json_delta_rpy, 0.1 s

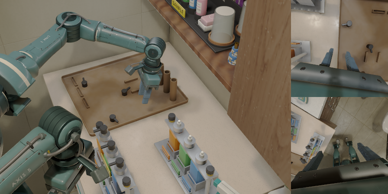R 416 -9 353, 0 0 -100, 0 -100 0, 110. L 319 566 116, -17 -14 -98, -63 78 0, 39. Base. Camera 750 -380 1063, -30 67 -67, 92 39 -2

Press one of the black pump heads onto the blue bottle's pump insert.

{"left": {"position": {"x": -17.5, "y": 12.3, "z": -7.6}, "rotation": {"roll": 0.2, "pitch": -0.4, "yaw": 4.7}}}
